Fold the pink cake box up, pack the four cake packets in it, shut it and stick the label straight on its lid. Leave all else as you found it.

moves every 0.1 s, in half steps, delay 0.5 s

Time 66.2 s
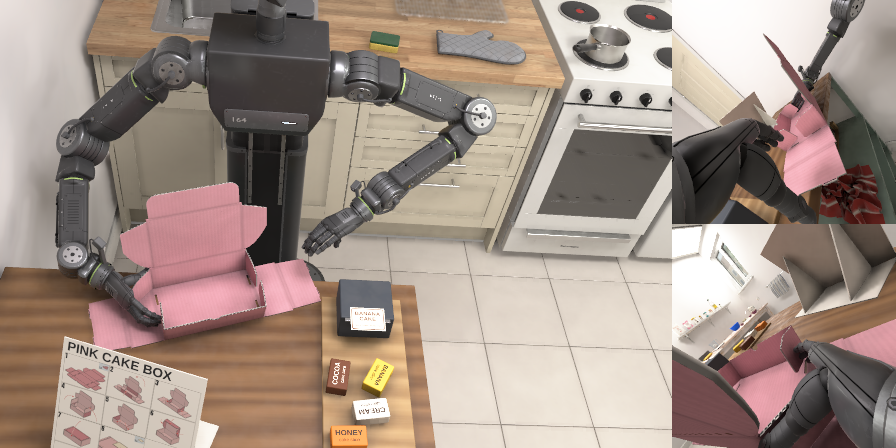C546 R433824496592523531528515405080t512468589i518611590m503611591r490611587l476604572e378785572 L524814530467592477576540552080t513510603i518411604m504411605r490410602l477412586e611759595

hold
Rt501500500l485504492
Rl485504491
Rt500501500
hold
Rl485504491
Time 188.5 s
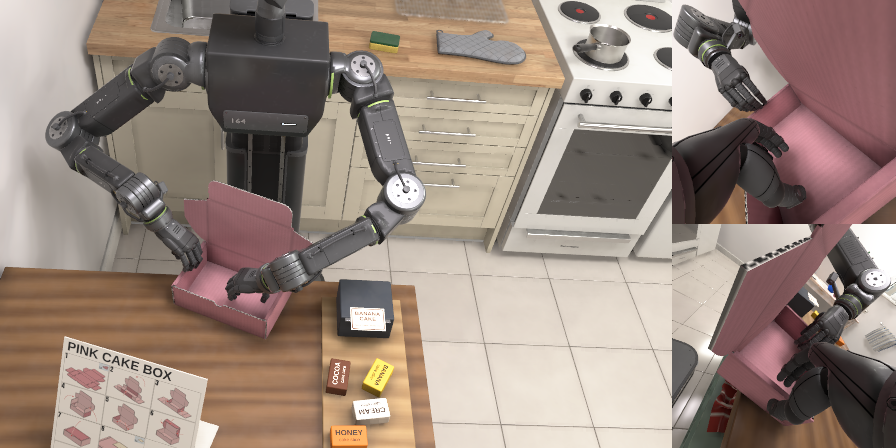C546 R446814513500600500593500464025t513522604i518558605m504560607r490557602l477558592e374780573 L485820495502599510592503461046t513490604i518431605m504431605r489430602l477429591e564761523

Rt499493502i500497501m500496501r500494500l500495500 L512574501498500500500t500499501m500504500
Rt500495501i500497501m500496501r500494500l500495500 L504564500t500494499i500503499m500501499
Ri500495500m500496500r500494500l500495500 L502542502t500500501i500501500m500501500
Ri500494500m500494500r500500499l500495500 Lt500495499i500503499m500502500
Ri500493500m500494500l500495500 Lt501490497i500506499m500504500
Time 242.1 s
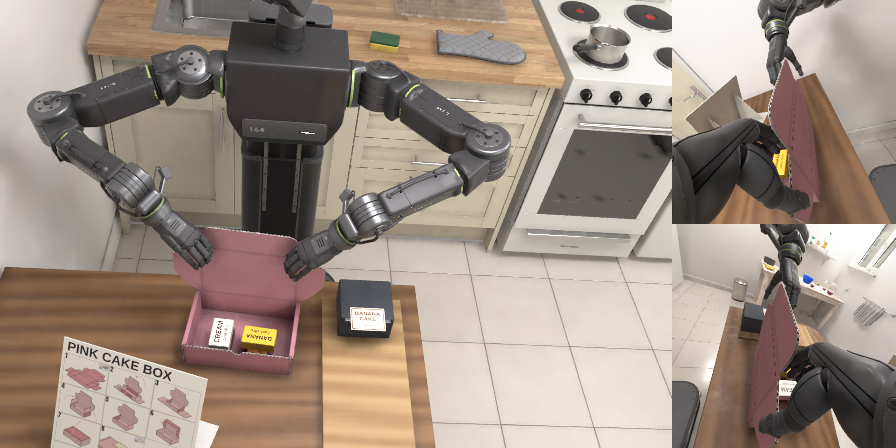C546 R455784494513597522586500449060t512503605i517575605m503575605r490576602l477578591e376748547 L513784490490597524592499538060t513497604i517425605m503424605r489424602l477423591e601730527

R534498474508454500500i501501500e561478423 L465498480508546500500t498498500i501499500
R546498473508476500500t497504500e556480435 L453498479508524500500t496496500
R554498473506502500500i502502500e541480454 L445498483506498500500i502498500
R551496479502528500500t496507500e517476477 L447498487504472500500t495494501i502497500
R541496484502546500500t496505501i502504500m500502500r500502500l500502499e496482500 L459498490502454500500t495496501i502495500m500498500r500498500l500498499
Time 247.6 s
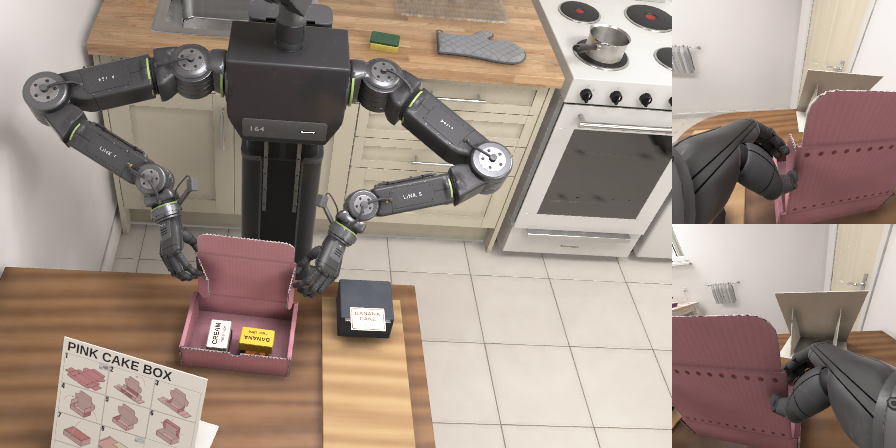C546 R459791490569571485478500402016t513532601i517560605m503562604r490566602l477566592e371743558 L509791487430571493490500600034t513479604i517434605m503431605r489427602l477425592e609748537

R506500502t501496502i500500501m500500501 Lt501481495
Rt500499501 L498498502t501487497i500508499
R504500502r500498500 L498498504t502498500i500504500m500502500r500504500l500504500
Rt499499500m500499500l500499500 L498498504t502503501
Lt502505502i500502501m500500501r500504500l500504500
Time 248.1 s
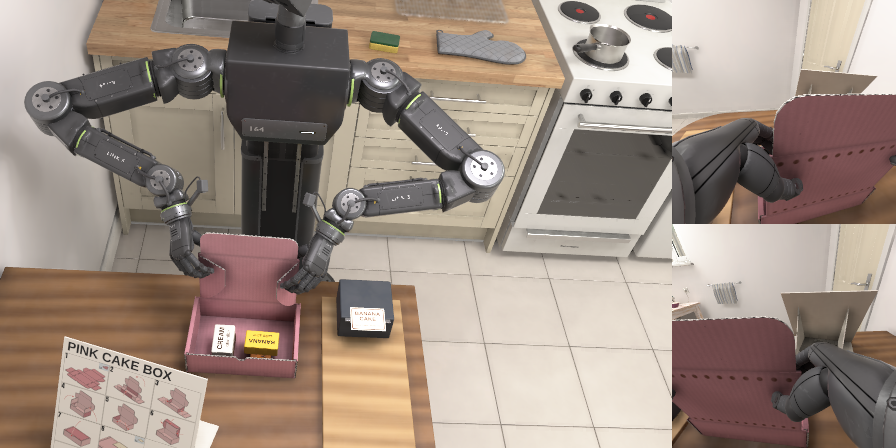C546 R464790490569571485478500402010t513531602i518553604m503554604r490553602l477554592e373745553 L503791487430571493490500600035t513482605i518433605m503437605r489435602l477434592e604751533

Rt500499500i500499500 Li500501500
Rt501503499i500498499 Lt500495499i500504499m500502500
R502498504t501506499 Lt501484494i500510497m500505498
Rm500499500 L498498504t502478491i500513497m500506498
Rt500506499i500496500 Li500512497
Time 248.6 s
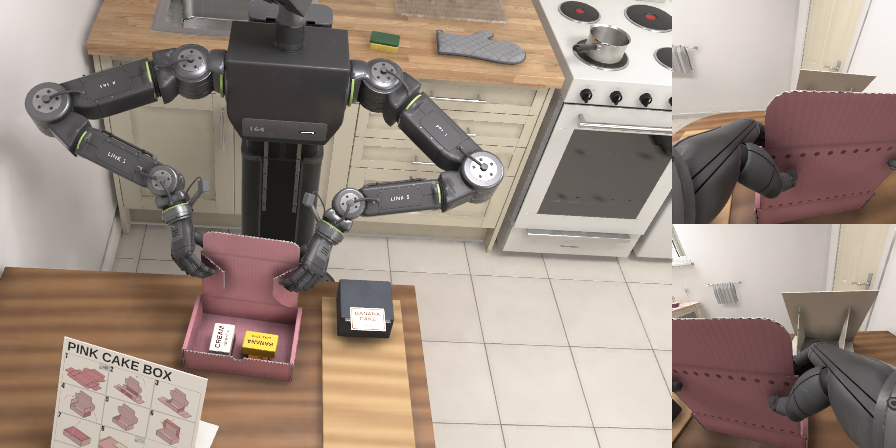C546 R464790490569571485478500402015t513526604i517554605m503553605r490549602l477551592e373745553 L503791487430571493490500600019t513471602i518440605m503440604r489442602l477440592e604751533

Rt500504499i500495499 Lt503485494i499512497m500505500r500503500l499503500
R502498504i500494499m500499500r500499500l500499500 Li499512496m501506499r501506498l499504500
Rt500501500i500496499l500498500 L500498504r501506498
R504500504 L500498504t503489496i500511497l500503500
Rr500499500 Li500510497m500504499r500503499l501502499
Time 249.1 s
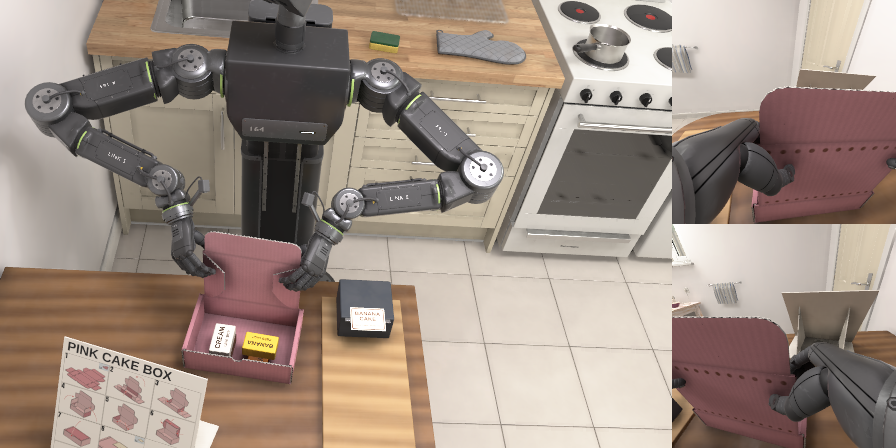C546 R465790490569571485478500402013t513527604i518555605m503552605r490548602l477550592e373745553 L503791487430571493491500600005t513463600i518447604m503444603r489443603l477442592e604751532

Rm500499500 Ll501502499
R502498504 Lt503490496i500507498
Rt501503499i500497499 Lt502495499i500504499m500501500r500501500l500499500
R502498504t501511496i500493498m500497499r500498499 L500498504t502498500i500502500
Rt503521492i499487496m500494498r500496499 Lt502501501i499501500m500499500
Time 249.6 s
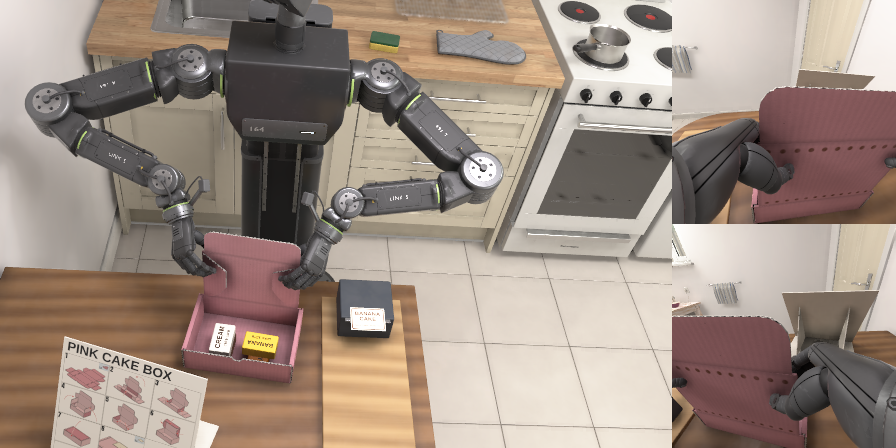C546 R465790490569571485478500402011t513528604i518553605m504551605r490548602l477548592e373745553 L502791487430571493491500600004t513464601i518449604m504447604r490446602l476445592e604751532

R502498504t503524489i499486495m500493497r501496498 Lt502503501i499500500
Rt503521490r501495498 Lt501503501r499500500
Rt504523488i500488495m500494497r501493497 Lt500495499i500505499m500502500
R502498502t505525486i500486494 L500498504t500485494i500509497m500505499r500502499l500501500
R502498504t505528483i499485493m501492496r501492497 L500498506
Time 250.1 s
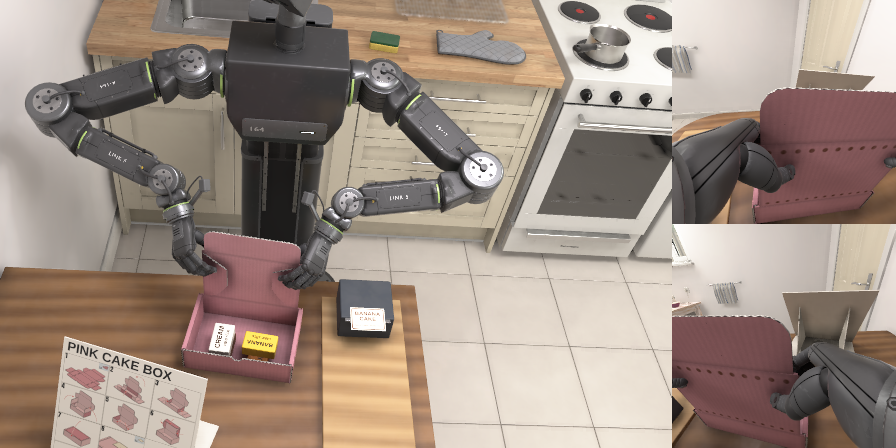C546 R465790490569571485478500402007t513530603i518550605m503550605r489547602l477548592e373745553 L502791488430571493491500600005t513465602i518448605m504447604r490446602l477445592e604751532

Rt505528483 Lt501486494i500509497
R502498506t505530482i497482492m501490496l500497500 L500498506t502483492i500511496m500505498l500501500
Rr501492496 Lt503480490i499514495m500506498r501503500
R504498504 Ll500501500
L500498504t504477487i499516494m500508497r500503499
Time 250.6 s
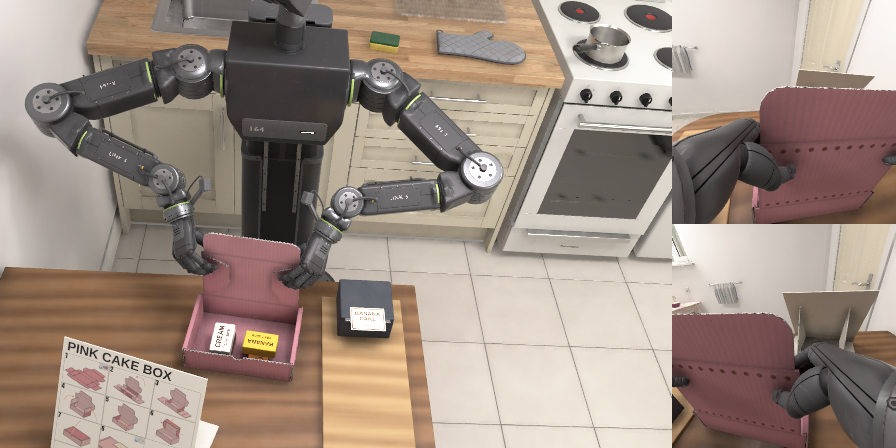C546 R465790490569571485478500402001t513534602i519547604m503548604r489547602l477548592e373745553 L502791488430571493491500600005t514465603i517448605m504447604r489446602l477445592e604751532

Lt504474484i500517493r500505499l500502500
Lt505471481i500519491m501510496r500505498
R502498502 Li500520491
Lt506471481i501521490m501511495r501505498l500502500
hold
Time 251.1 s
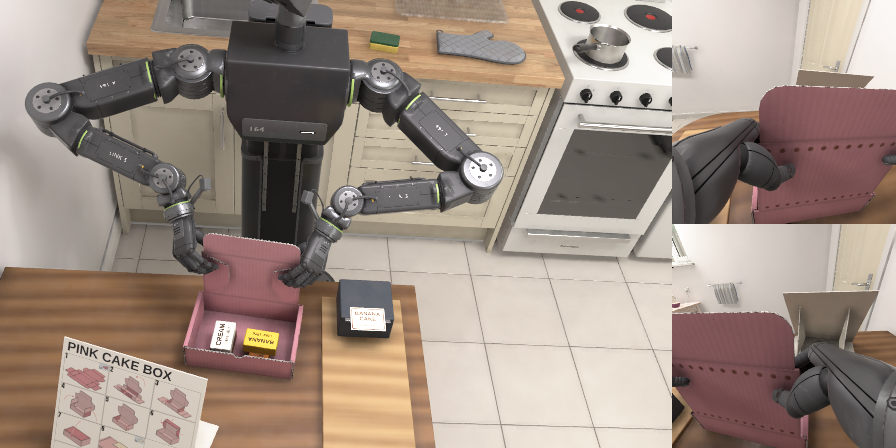C546 R465790491569571485478500402001t513534602i518547605m504547604r490546602l477545592e373745553 L502790488430571493491500600003t513464603i517448605m503448604r490447602l477446592e604751532

hold
Li496520491m500510496r500503499l500502499
hold
hold
Ri498481490
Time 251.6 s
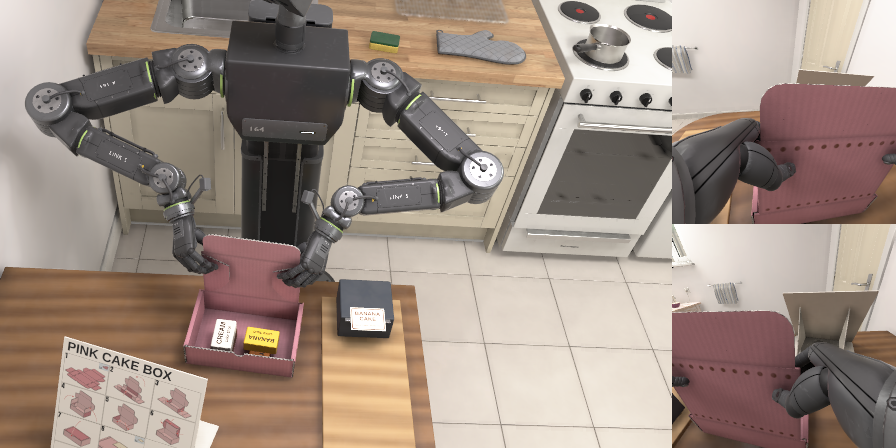C546 R465790491569571485478500402000t513534602i518547605m504547604r490546602l477545592e373745553 L502791488430571493491500600002t515464602i521449605m504449604r490448602l477448592e604751533

Rt504523488i498485493m500493496r501495498 Lt504477487i503517493m501508497l501501500
R504498502500502500500t501508497i499495498m500497499r500498499 L504500500t502492497i502506499m500503499r500501500l501500500
R506500500t500499500i501501500m500501500r500501500l500501500 L506500496500502500500t500501500i500499500m500499500r500499500l500499500
R506500498500504500500r500501500l500502500 L506500494t500501500i499499500m500499500r500498500l500499500
R506500496t501499500i501502500m500502500r500502500l500503500 L508502492500502500500t500501500i499498500m500498500r500498500l500498500
R504500494500504500500t501499500i501502500m500502500r500503500l500503500 L508502492500502500500t500501500i499498500m500498500r500497500l500497500
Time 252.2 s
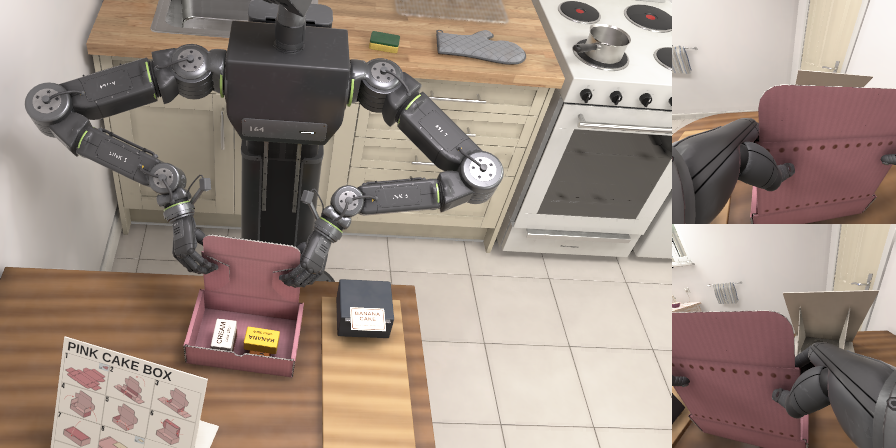C546 R465790491569571485478500402000t513534602i518547605m504547604r490546602l477545592e373745553 L502790488430571493491500600002t513463602i513449605m503448604r489448602l476448591e604751533

R504500496t501499500i501502500m500503500r500503500l500503500e505498488 L508502492t500501499m500498499
R502500496t500491500i500508500m500509500r500509500l500510500 L508500492500502500500t500512500i500492499m500493500r500492500l500492500e504490500
R500500498t500484500i500515499m500513500r500514500l500513500 L508500494t500519500i502486499m500490500r500490500l500489500e504488500
R496500498t500482500i500515499 L510500495t500521500i502486499m500492500r500493500
R494502498t500486500i499512499m500507500r500508500l500509500 L510500497t500512501i502489500m500497501l501495500
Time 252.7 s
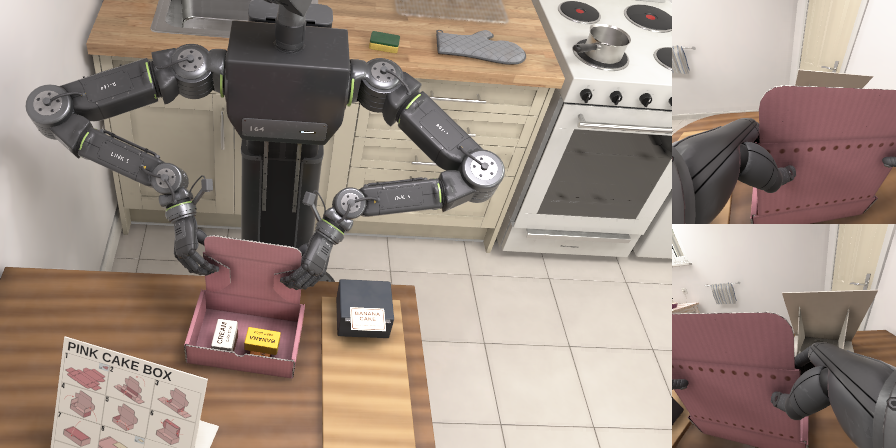C546 R466790490569571484477500403007t513530603i518551605m504549605r490548602l477547592e374746552 L503791487430571494492500600008t513467603i514446605m503446605r489446602l476446592e604751533

R492502500t500497500l499506500 L508500496t500502501i504494500r500499500
R492500500t500499501i498506499m500504500r500505500l499507500 L508500498t500503501i504494500m500495500r500494500l501496500
R488500499t500498501i499507499m500507500r500507500l500508500 L512500499t500503501i502498501m501493500r500493500l500494500
R484500501i500502501 L518500499i500500501
R480500503i501498501 L522500499t500502500i499502501m500497500
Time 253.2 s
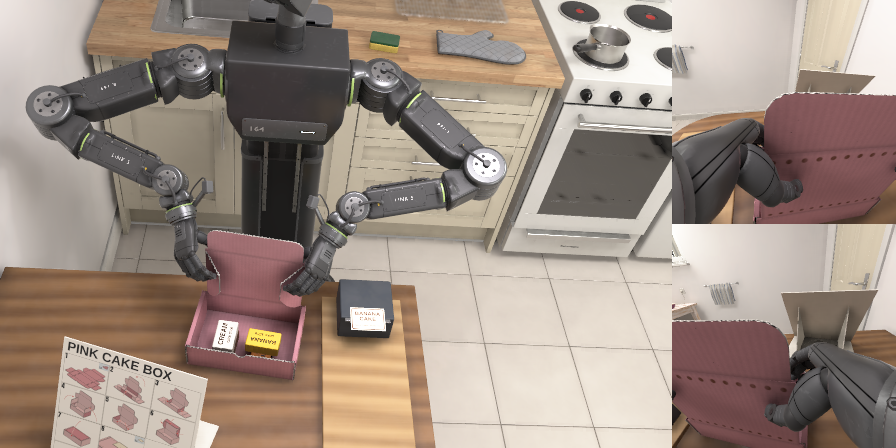C546 R466791489569571483476500403035t513516604i519565605m504561605r490561602l478560592e374746551 L505791486430571495493500600037t513484603i515432604m503436605r489436602l476435592e605749533

R476500505t500498500i501497501m500503500r500503500l500502500 L524500499t500503500i499500500m500497500r500497500l500496500
R472498504t500497500i500500501m500503500r500503500 L530500500t500504500i500499500r500497500l501498500
R464498506r500503500l500502499 L538500500t500503500
R445498511i500501500 L556498501i500499500l500499500
R429496518500498502500t500497500i500501500m500503500r500503500l500503499 L574500510498502498500i500501500
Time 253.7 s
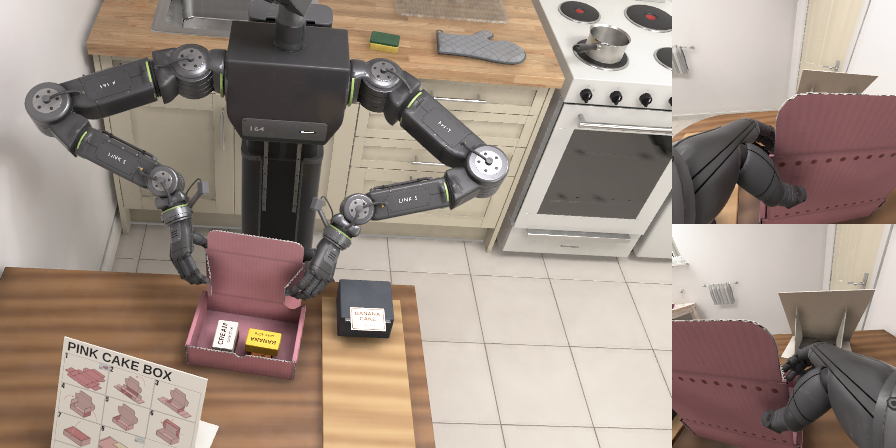C546 R463791489569571483476500403052t513508604i517575604m504570605r489570602l477572592e374745552 L507791485430571495493500600052t512491605i518425605m504429606r489429602l477428592e606748535

R428480524499484512500t500492500i500507500m500508500r500508500l499509497 L574506540489512487500i500502500
R438458526499466522500t500487499i500511500m500513500r500512500l499512495 L562514572477524475500
R450440525498452530500t500487499i500513499m500514501r500513500 L533528590468530464500e531496558
R459430524498444532500t500491499m500509500l500507497 L507544591462530458500e516514535
R463426524498442534500l499506497 L481560579458528458500e498536506
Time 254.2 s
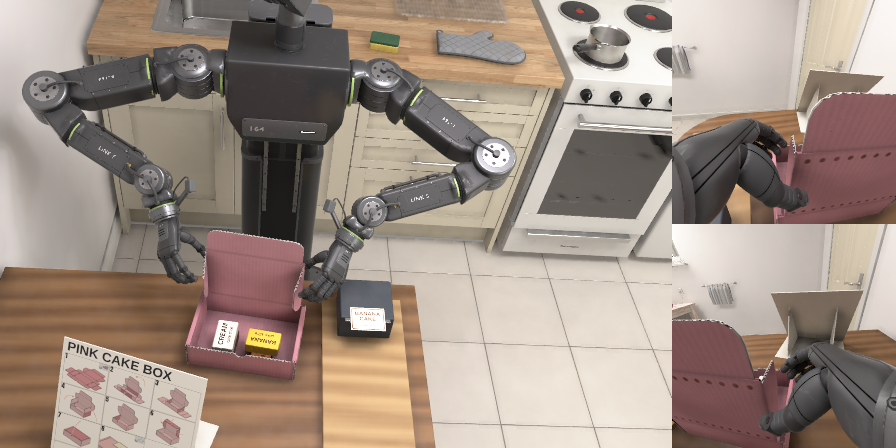C546 R456791490569571483476500403056t513505605i517574605m504573605r489574602l478573592e371742559 L515791484430571495493500600056t513495605i518424605m504427605r489426602l477424591e611747539

R467424522498440534500 L464570568456526457500
R483426521496440534500 L451576557458522462500
R503428518492438532500 L441576547464518468500
R533430514488440531500 L434578526475512479500
R562432510484442533500 L429578510e431578446
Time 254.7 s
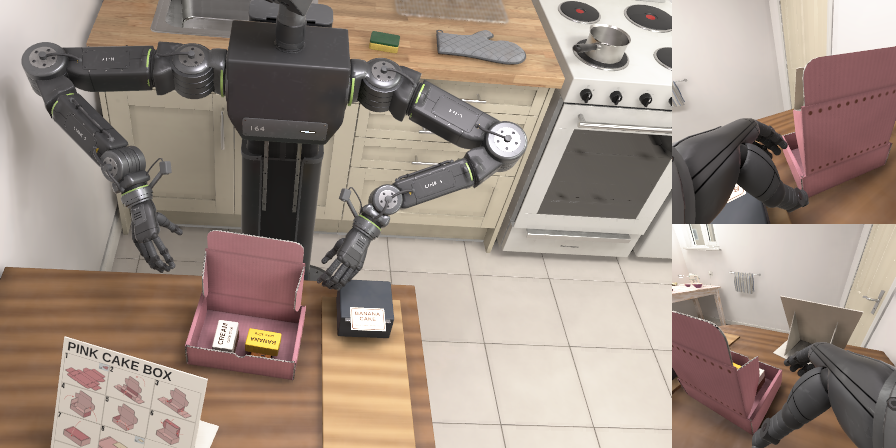C546 R443783495558582499501498400080t513490603i517588605m503589606r489589602l477585587e367735573 L524797498444582491511518598056t513495605i518426605m504427605r489426602l477424591e618745552

R580434505482444533500 L424580498
R590436503480444533500 L428576492
R596438502480446529500e541482380 L446554495
R600446502480450527500e549474381
R604462502483460521500e557470387
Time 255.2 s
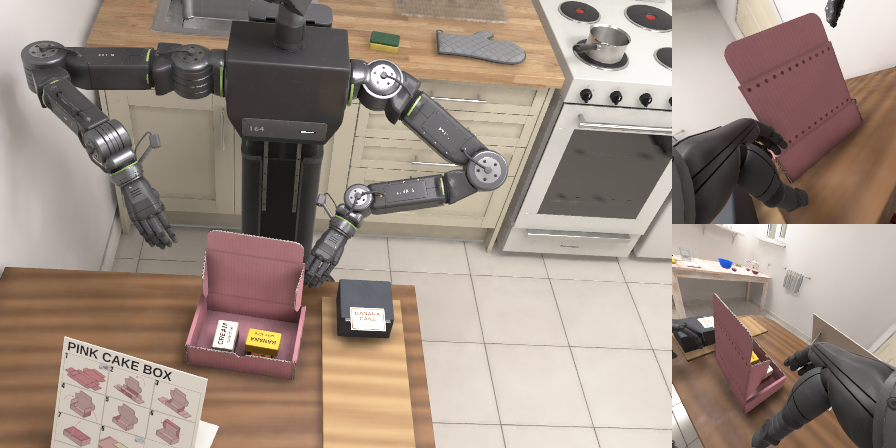C546 R441770498537592513537498407080t513490603i517588605m503590605r489590602l476588586e368733572 L516811507461589476529536589056t513495605i518426605m504427605r489426602l477424591e612759547

R606480504485470515500e564480394
R608496504489478509500e568486402
R608504502490482507500e571486408
R608510502490484505500e579488412
R602510502490486505500
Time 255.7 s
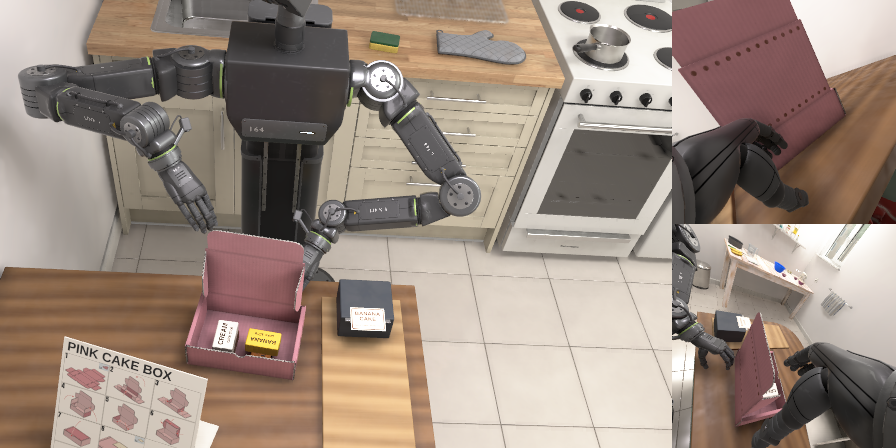C546 R459757498509599509572499431080t513490603i517588605m503590605r489590602l476588586e374730550 L503824505463589475531538588056t513495605i518426605m504427605r489426602l477424591e599771539

R574508504494490504500
R542504504
hold
hold
hold
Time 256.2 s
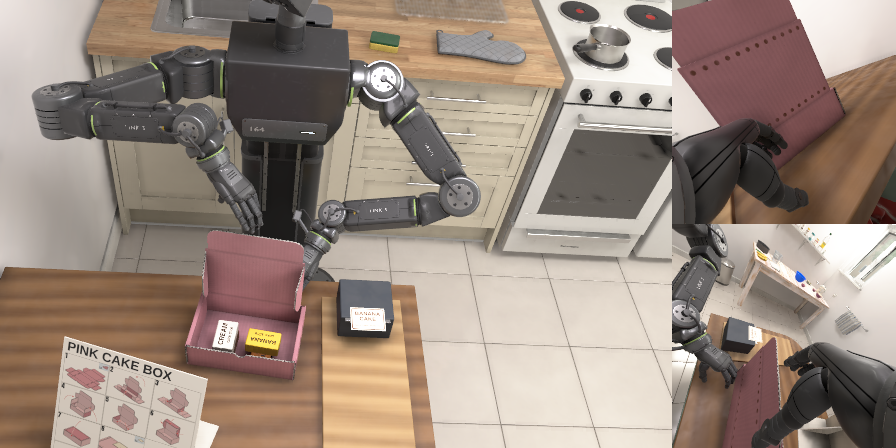C546 R480756498501600502582501442080t513490603i517588605m503590605r489590602l476588586e387726529 L503824505463589475531538588056t513495605i518426605m504427605r489426602l477424591e599772539

hold
hold
hold
R500500500
R500500498
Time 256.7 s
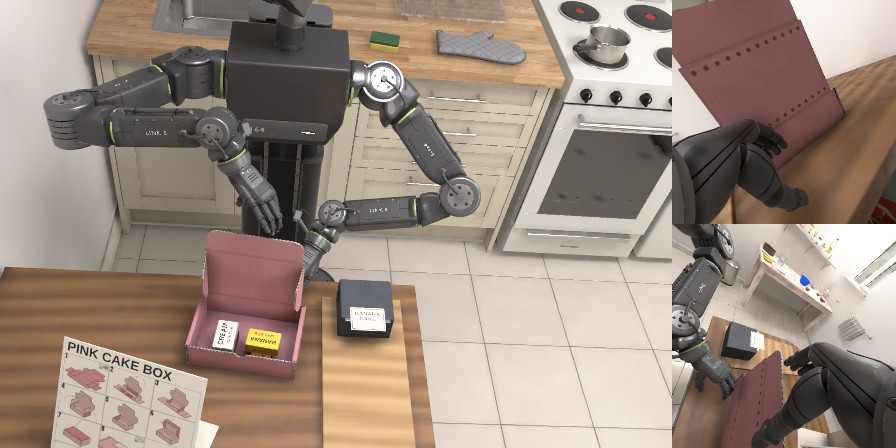C546 R488757498499600500584501445080t513490603i517588605m503590605r489590602l476588586e395726522 L503824506463589475531538587056t513495605i518426605m504427605r489426602l477424591e599772539

hold
hold
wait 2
R504514502 L500502492
R508530500500502500500 L501502484500502500500
R508540492500504500500 L499504476500504500500
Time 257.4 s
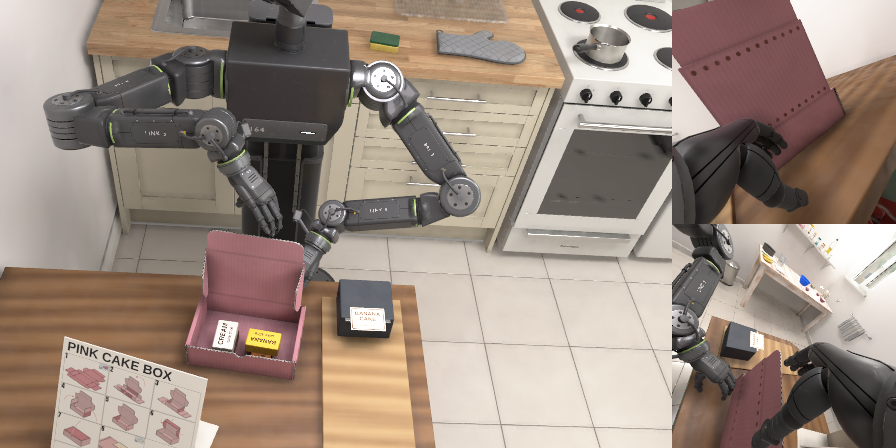C546 R488757498500600500584500445080t513490603i517588605m503590605r489590602l476588586e395726522 L503824506463589475531538588056t513495605i518426605m504427605r489426602l477424591e599772539

R507538484 L500504474
R502526470
R498516460
R495512452504500498500 L500500498r500499500
R495516446510500499500
R495524446518502499500 Lr500498500
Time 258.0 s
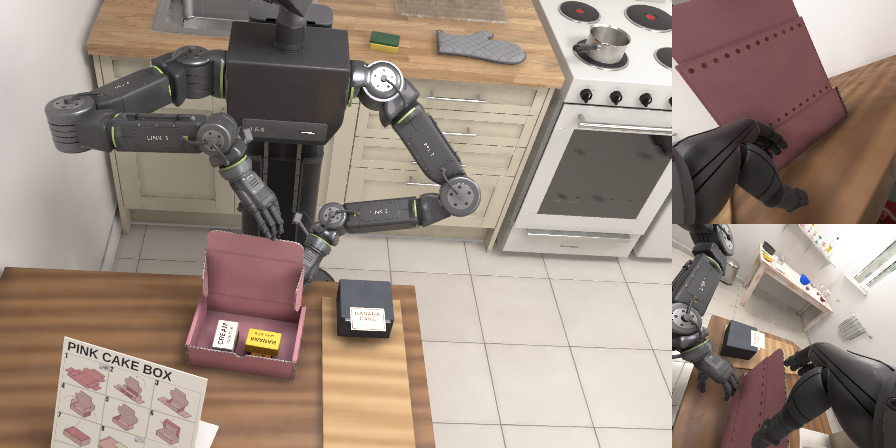C546 R489761497499600500583501445080t513490603i517588605m503590605r489590602l476588586e396728521 L503825503462589475531538587056t513495605i518426605m504427605r489426602l477424591e599771538

R497534450522502499500i501501500
R498546458526502504500i502500500
R502558470528504508500 Lr500498500
R505564482527510512500i503495502m502495501e533514478
R508566494523518513500i504490504m503493502 Lr500497500
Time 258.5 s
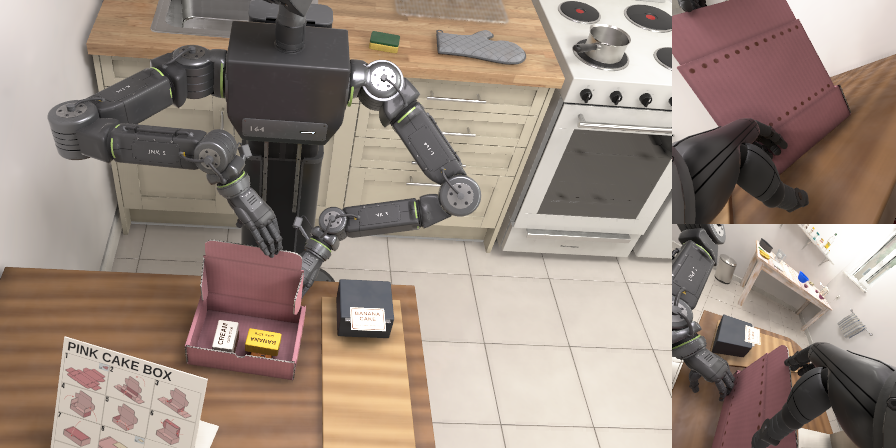C546 R488765490500600501583500444080t513490603i517589604m503590605r489590602l476588586e397731520 L503825501462589475532538587056t513495605i518426605m504427605r489427602l477424591e598771538

R512546503512532507500i503490504m503495501
R509532511502544500500i503491503m502497501
R509524511496548496500i501492503
R508524504492546494500t500502500i500491503m500497500r500499500l500498501 Lr499497500
R503532488492528494500m500497500
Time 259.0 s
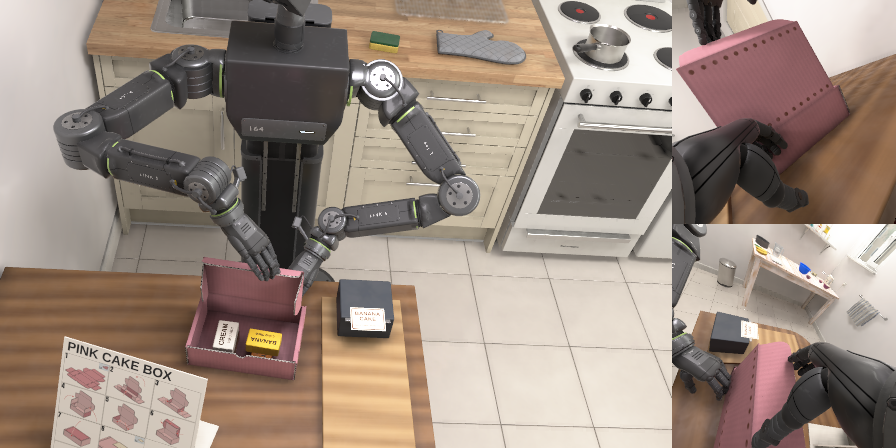C546 R487772480502599517581509441080t513489603i516596601m502592604r489590602l476588586e400735517 L502825501462589475532538587056t513495605i518426605m504427605r490427602l477424592e598771538

R498540474492510496500t500501500i498492502r500499500 Lr499497500
R494544464494494504500
R494546460497488512500t500506501m499497500r500497500
R496544462499488518500t500511502i498497501m499499500r500494500l500496502 Lr499497500
R500542466499492518500t500524502i498490502m499496500r500493500l500495503
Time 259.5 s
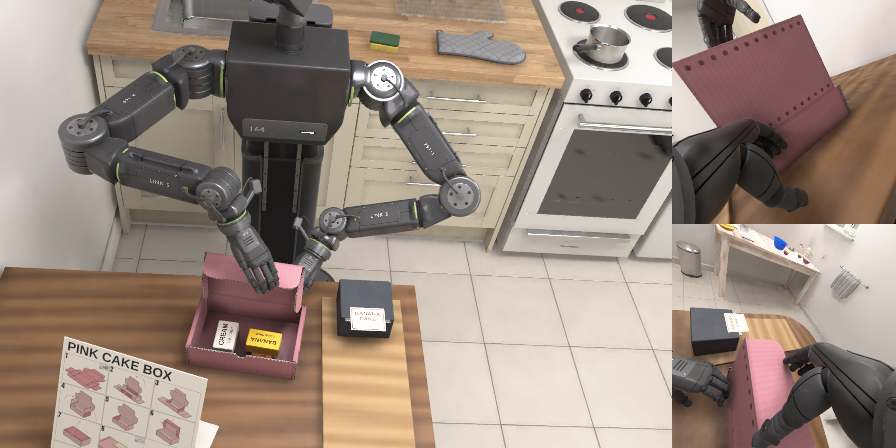C546 R490779481507598519562510422080t513490603i520588605m504588606r489589602l476588586e401736517 L503825501462589475532538587056t513495605i518426605m504427605r490426602l477424591e598771538

R504538472499498518500t501535500i499482503m500493500e535498480 Lr499497500
R505534476501502516500t501539497i500478503m500491500
R507530478501506516500t501536494i500479502m500492500
R509528480503508514500t500529491i501479499m500484498r500498500l500498501
R511528483505512514500t498520491i502474495m500485498r500492500l501494502 Lr499498499
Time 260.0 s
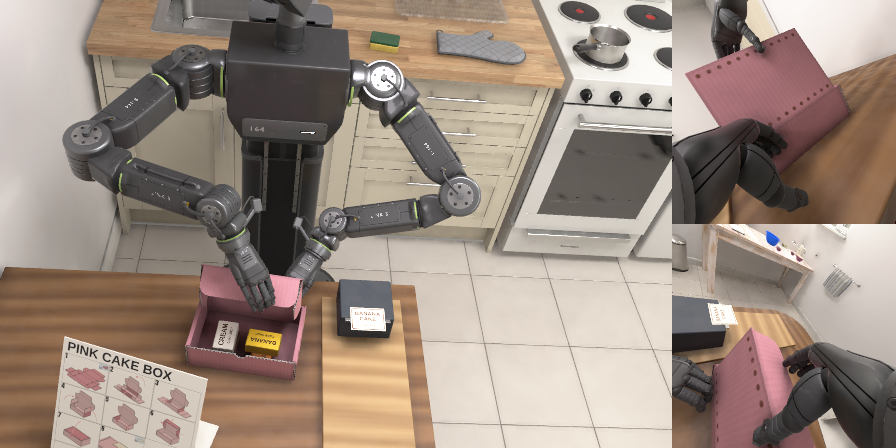C546 R489787474505599515562509422078t514494604i518586605m504584606r489586602l476586587e404740516 L503825501462589475532538587056t513495605i518426605m504427605r490426602l477424591e598771538

R513530485507512514500t497509496i502485499m500493499l500495502
R513530487509514515500t499502500i501496501m500504501r500500501l499500500
R513530489509514513500t501500501i500502501m500509501r500507500l499505498
R513528491509514511500t502498501i500502501m500510501r500508500l500506498
R511528489510514507500t502499501i501503500m500505500r500504499l500503499
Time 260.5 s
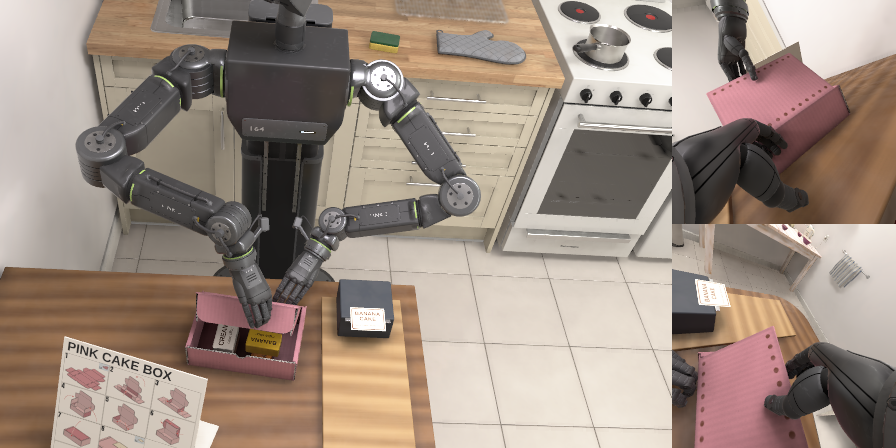C546 R489793468494599516559517421036t517525605i515576607m503571605r489581602l476581589e411739512 L503825501462589475532538587056t513495605i518426605m504427605r489426603l477424591e598771538

R509528488512516507500t501499500m500503500r500502500l500502499
R507528488512516507500i501500500m500501500l500501500 Lr500496500
R507530486514514507500m500499500r500499500l500499500
R507534486514514507500i502498501m500497500r500497500l500498501
R507536484516520505500m501495500r500496500l500497501
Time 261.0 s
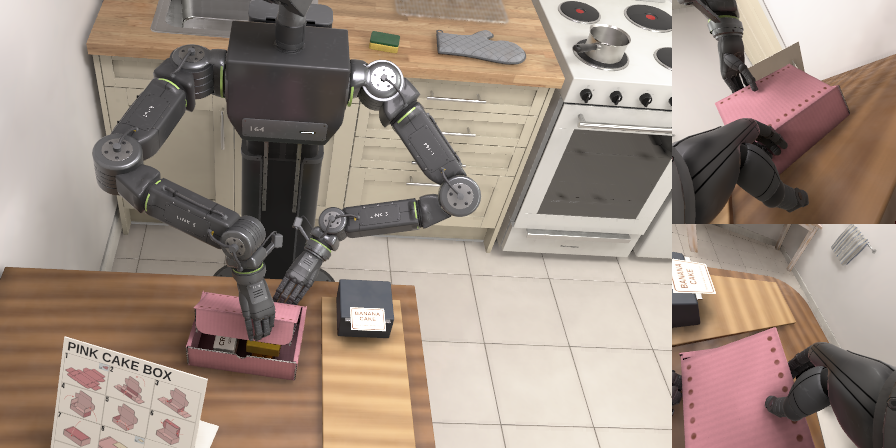C546 R491799464487597523548526416039t517523605i514577607m503573606r489581602l476581589e419740509 L503825501462589475532538587056t513495605i518426605m504427605r489427602l477424591e598771538

R505536484512526505500t495486499i504492500m501497500r500491500l501493502
R503534482498528500500t495483498i504491499m501497499
R499538480484522495500t495484498i503494498m500500499r500496500l500496502
R491540481476504493500t496490498i503494497m500502500l500499501
R485542483475484491500t496498500r500501500
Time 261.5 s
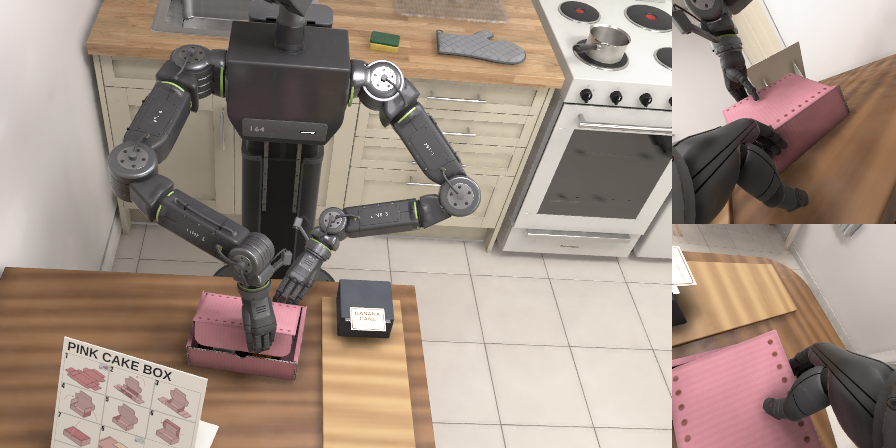C546 R492804462486594531539534414045t517520605i513581606m503575606r489582602l476581589e426743507 L503825501462589475532538587056t513495605i518426605m504427605r489426602l477424591e598771538

R481548489471466490500t496503500i500501500l500501500e457522514
R478552493469460488500t494510501e447520517 Lr500499500
R480548495473468490500t490518502e455522515 Lr500502500
R498500494506510502500t485522503i499504501m500503500r500503500l500503499e510500499 Lr500503500
R496504492502502500500t485524504
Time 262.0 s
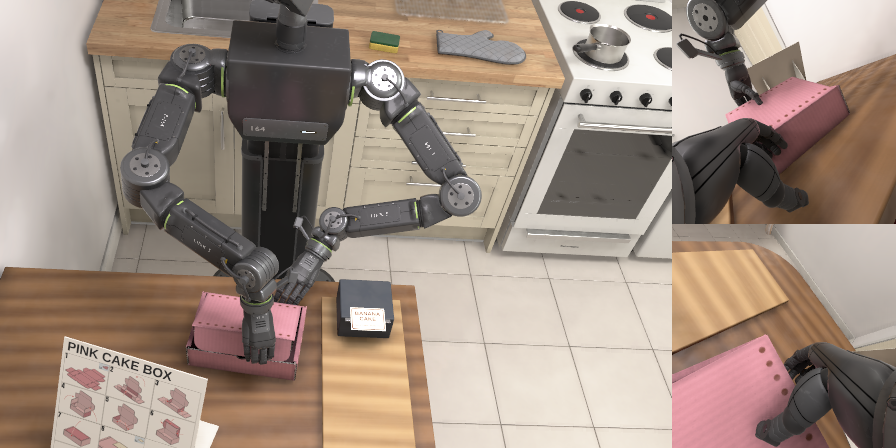C546 R494810457491594533525534409063t514496603i518572605m504572605r489573602l477575592e430746506 L503825501462589475532538587056t513495605i518426605m504427605r490425602l477424591e598771538

Rt478524502
Rt484519500
Rt484519499
Rt485518499i501496500
R496512500t487518499i502494501
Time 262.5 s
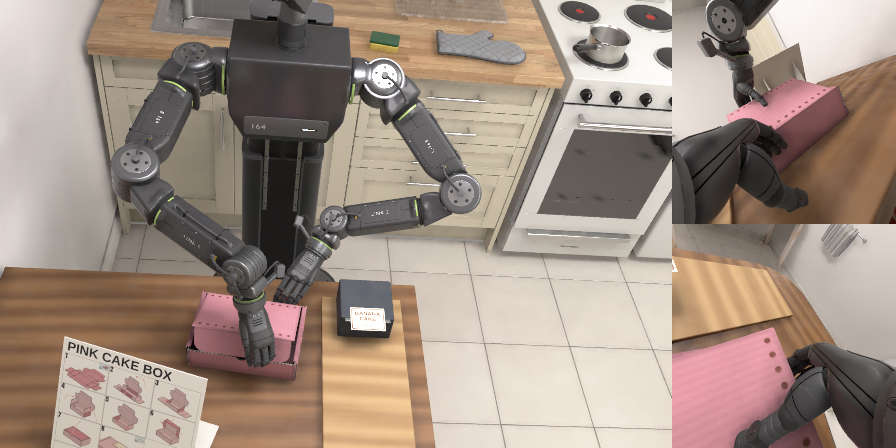C546 R492811457491597522542524412077t527484601i518574605m504574605r489574602l477576591e426747508 L503825502462589475532538587056t513495605i518426605m504427605r489425602l477424591e598771538

R496512500i502492501e492498502
R496510500t488519499
R496508500t489519499i502491501
R496506502t489520499i502490501
Rt490520499i502490501
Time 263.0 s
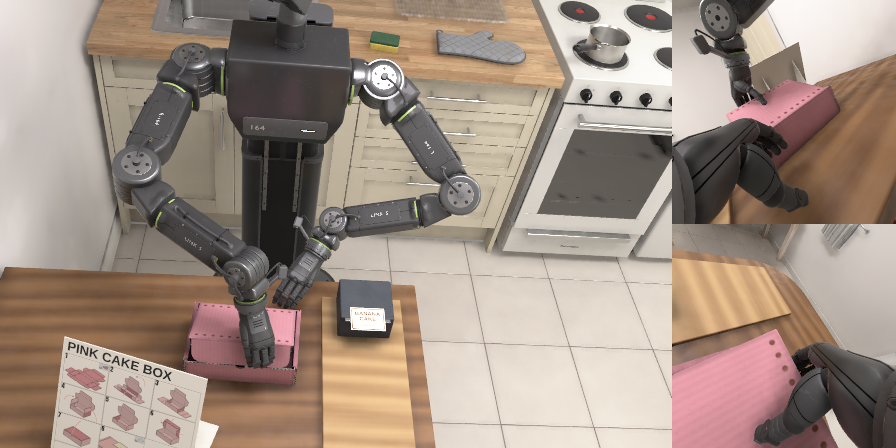C546 R493810456491597524540526412071t513495604i516581605m504577605r489577602l477578591e426747507 L503825501462589475532538587056t513495605i518426605m504427605r489426602l477424591e598770538

R496504502t490521499i502489501
R496502502
Rt493515500i502492501m500499500r500499500l500499500
Rt506505501i500495500r500495500l500495501
Rt510505501i499495500m500498500
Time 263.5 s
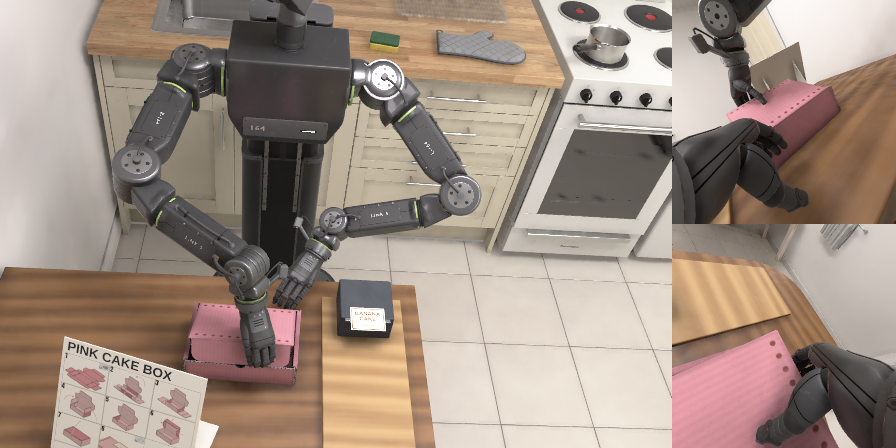C546 R493810456491597523540525412070t511496604i517580605m504577605r489577602l477578591e426746507 L503825501462589475532538587056t513495605i518426605m504427605r489426602l477424591e598770538

Rt509505501
R500498502500504500500t505506501i499493501m500497500r500497500l500497500
R504498496500522500500t500505500i500492501m500496500r500497500
R507498490502540500500t499505500
R509498486502554502500t498505500i500494500
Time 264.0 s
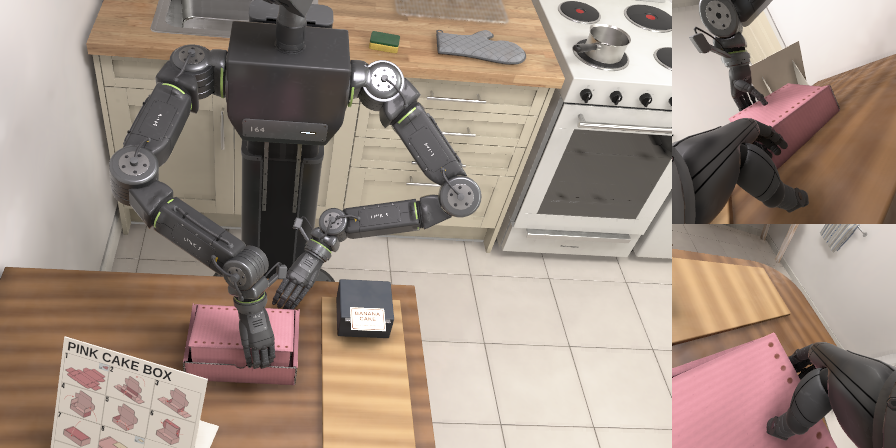C546 R493810455491597522540524412059t505505604i519578605m504576605r489575602l477576591e425746507 L503825501462589476532537587056t513495605i518426605m504427605r489426602l477424591e598771538

R511498483504556502500t499506500r500498500l500499500
R509504477510548503500t503508500i500498500m500498500r500498500l500498500
R507512474512530503500t504499500i500502500m500501500r500503500l500503500
R499520478508502502500t505498500m500501500
R495522486500476500500t504495500i500504500m500503500r500506500
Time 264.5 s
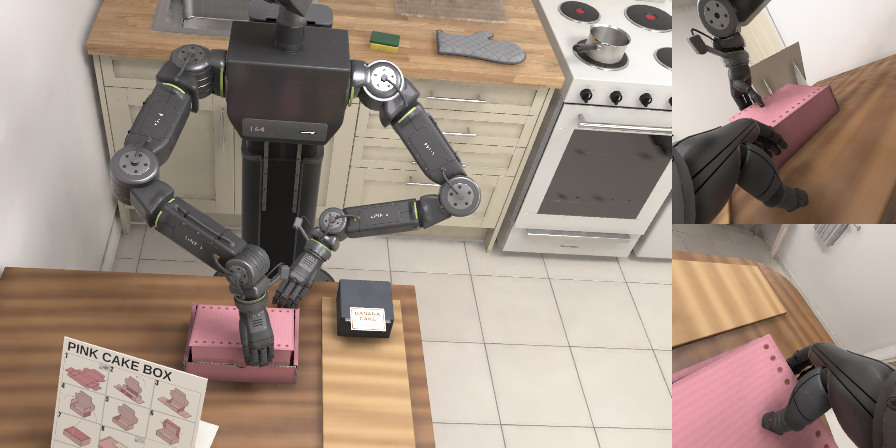C546 R493809455492597523536524410053t511507605i518574606m504572605r489570602l477571592e426746507 L503825501462589476532537587056t513495605i518426605m504427605r489426602l477424591e598770538

R490522493494456498500t504498500
R486520497492446498500e480510505
R484518499490442497500e476508505
R484518499486444495500t499502500
R484520499480446491500t498502500
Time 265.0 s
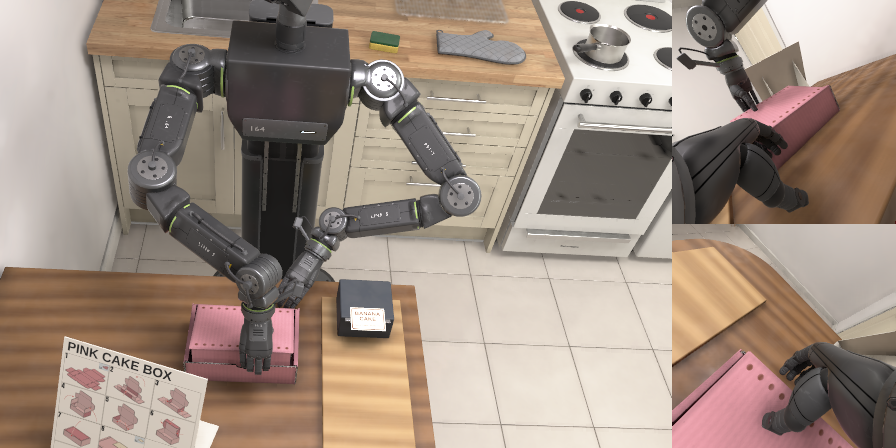C546 R495811451498595531506531405053t511506604i518571606m504571605r489571602l477573592e435747506 L503825501462589476532537587056t513495605i518426605m504427605r489426602l477424591e598770538

R486520499477454489500t497503500
R488514501483470489500t496503500
hold
Rt497502500
hold
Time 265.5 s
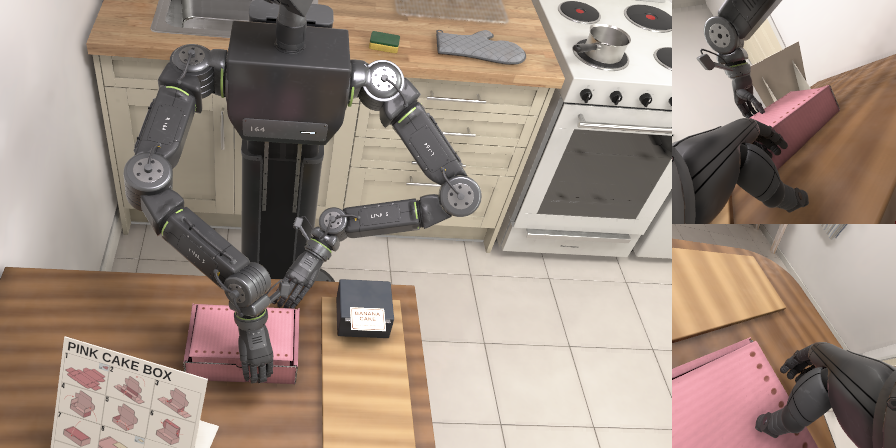C546 R493815449490597524538526411058t516503604i518574606m504573605r489574602l477574592e431749507 L503825501462589476532537587056t513495605i518426605m504427605r489426602l477424591e598771538

hold
hold
R498480502 L500472502
R498454502t496503501 L504442504
R498432502t498501501 L516408503e530448496
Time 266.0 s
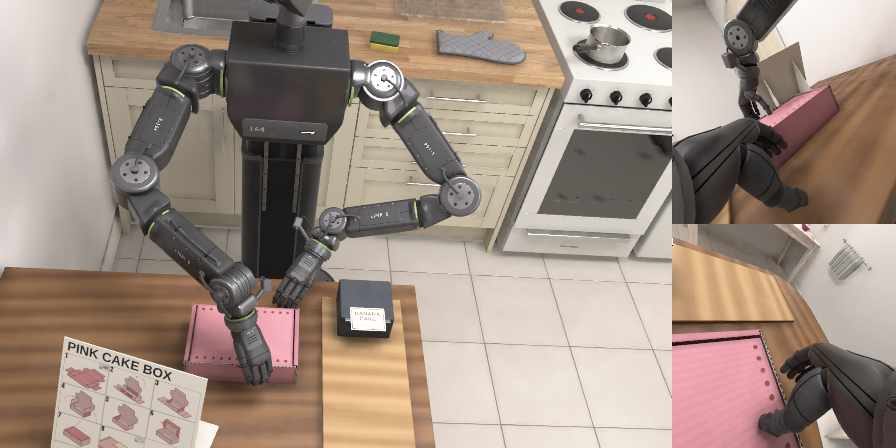C546 R491817449492599512557515419056t514504604i518574606m504573605r489574602l477574592e425751509 L503825501462589475532538587056t513495605i518426605m504427605r489426602l477424591e598771538

R500424502t501500500 L530390502t500501500i500499500m500499500r500499500l500499500e542430500
R500444504t502499500 L548386493500502498500e554412509
L565392482502502496500e563402524
L586408465506504494500e568394542
L603422450509506490500e567390556
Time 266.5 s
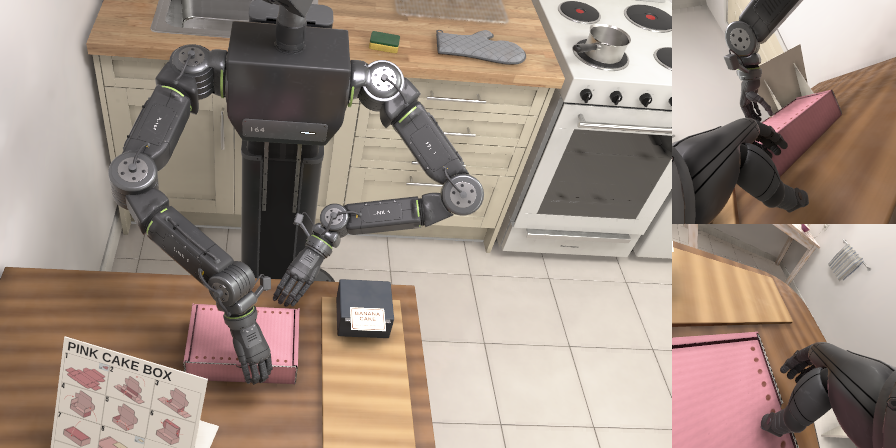C546 R491813448492599512557515419055t511506605i518574606m504573605r489574602l477574592e424750509 L503820501462589475532537587056t513495605i518426605m504427605r489426602l477424591e599769538

L614432438511508489500
L620434435511508489500
L620434433511508491500
L620434433509506490500
L620434431509506490500
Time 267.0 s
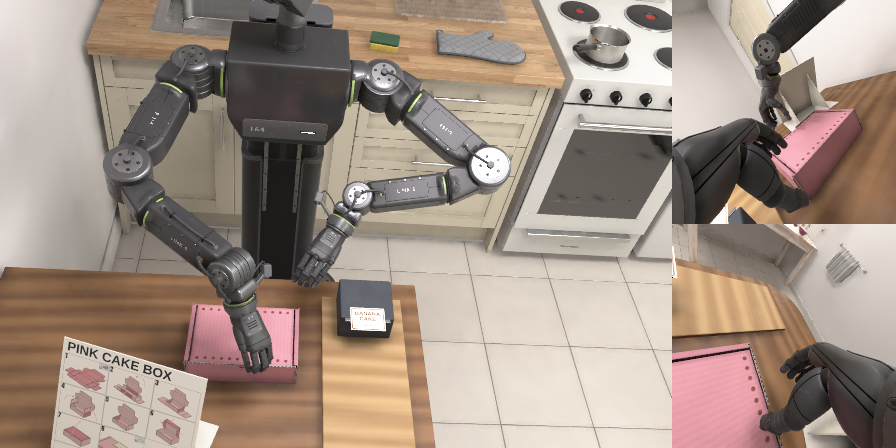C546 R491805448492599512557515419055t512505605i518574606m504573605r489574602l477574592e423746508 L515800497464591478534535587057t512496605i518425605m504426605r489425602l477424591e610752540

L620434431509506488500
L620434431509506488500
L614438437509508490500
L581454457
L543472478504504496500
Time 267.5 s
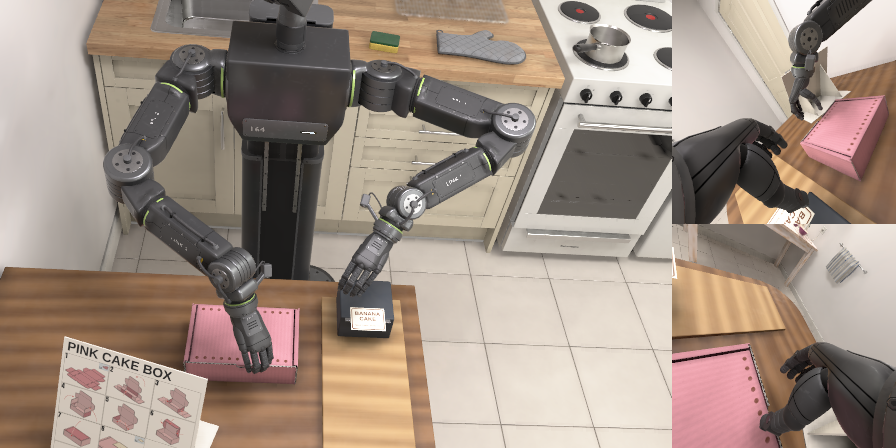C546 R491805448492599512557515419055t512505605i518574606m504573605r489574602l477574592e423746508 L540787484470595486542526587057t512496605i518425605m504426605r489425602l477424591e620733553

hold
L500496500
hold
hold
hold
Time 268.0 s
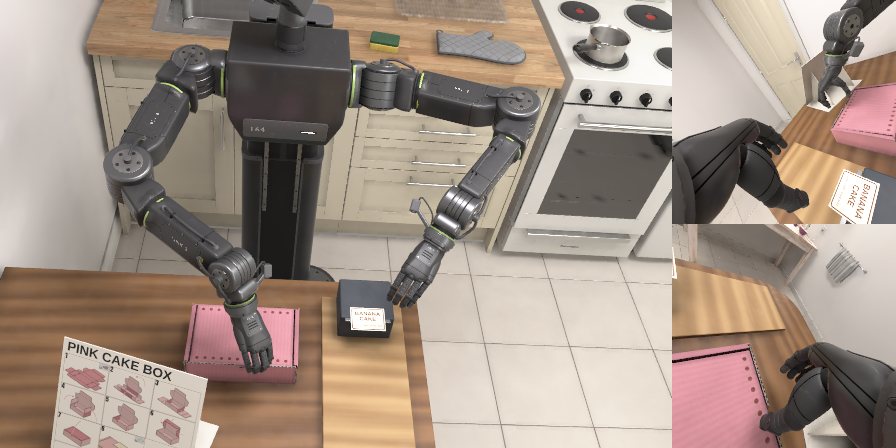C546 R491805448492599512557515419055t512505605i518574606m504573605r489574602l477574592e423746508 L562776471476597493547518587057t512496605i518425605m504426605r489425602l477424591e621726558

hold
L496498504
hold
L496498504
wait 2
R476514501513502511500t500497500i500503500m500503500r500503500l500503500
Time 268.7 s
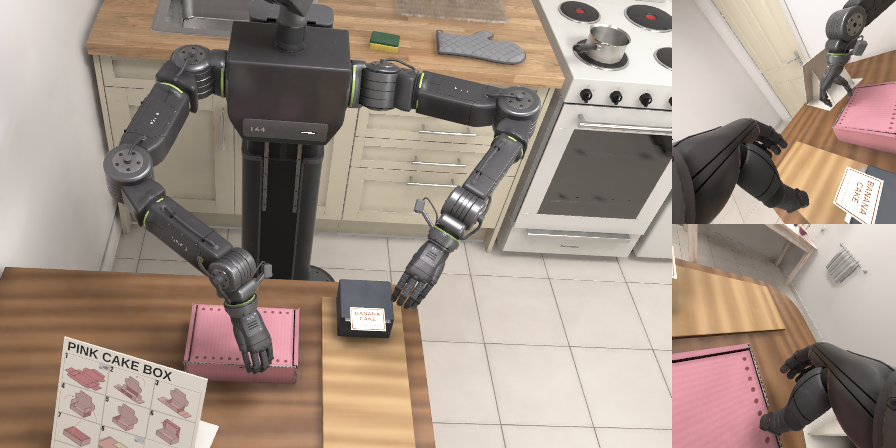C546 R491805448492599512557515419055t512505605i518574606m504573605r489574602l477574592e423746508 L563775471477597494547517587057t512496605i518425605m504426605r489425602l477424591e621725557

R454532501529506520500
R438546502537508524500
R438552504537508524500l500502499
R445552509525504517500
R455550517
R468536532e478510507
